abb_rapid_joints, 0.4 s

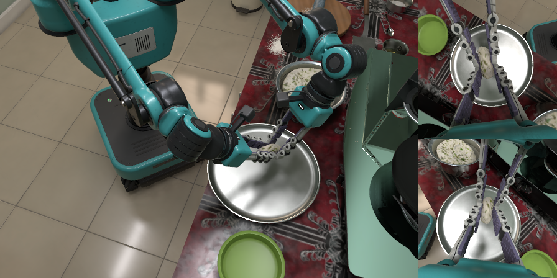R joints -10 68 108 47 83 -84, 764 132 121, 0 73 -68, 100 0 1, 24. L joints 8 64 103 25 93 -97, 765 170 113, 0 -42 -91, -100 0 0, 28. Torso joints 121. Camera 1085 -174 812, -49 24 -83, 44 90 0
T_ROB_R: MoveAbsJ [-9.6,68.0,108.0,46.7,82.6,-83.8], vmax, fine, tool0;
T_ROB_R: g_MoveTo 24.3;
T_ROB_L: MoveAbsJ [7.7,64.0,103.0,24.7,92.9,-97.0], vmax, fine, tool0;
T_ROB_L: g_MoveTo 28.4;
Set_torso [120.9];

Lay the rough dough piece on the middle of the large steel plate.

T_ROB_R: MoveAbsJ [-9.4,67.9,107.8,46.7,82.7,-83.9], vmax, fine, tool0;
T_ROB_R: g_MoveTo 55.3;
T_ROB_L: g_MoveTo 24.7;
